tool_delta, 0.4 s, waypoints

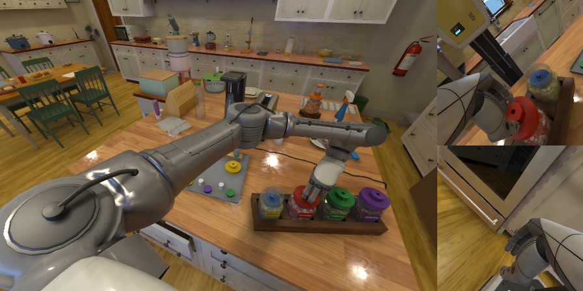R 216 1130 -328, 0 100 1, -23 0 -97, 30, tips 15 28 134, 25 74 135, 6 74 135, -11 74 131. L 322 517 352, 0 100 -1, 63 1 78, 29, tips 15 -27 134, 26 -75 136, 6 -70 135, -11 -47 60. Base. Head 35 40. Camera 1601, 0 64 76, 100 0 0

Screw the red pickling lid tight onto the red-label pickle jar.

R500500500500500500499t500500500i500500500 L503500500499501509485t503460484i497524492m500515494r500500500 B500500500
